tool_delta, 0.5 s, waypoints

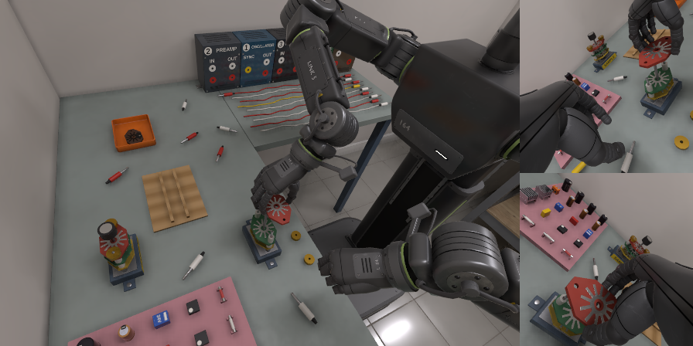R 75 453 330, 1 100 0, -91 1 -41, 48, tips 13 8 105, 17 68 106, 4 68 106, -11 64 102, -23 64 92. L 174 447 195, 0 97 24, 100 1 -1, 16, tips 13 -20 105, 13 -59 106, 5 -36 62, -8 -34 55, -18 -32 50. Base. Camera 619, 7 73 68, 100 -9 0

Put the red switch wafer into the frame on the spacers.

R492515511499500499485t500515498i500492499m500495499r500500500l500500500 L500500500500500500500t500500500i500500500m500500500r500500500l501500499 B500500500
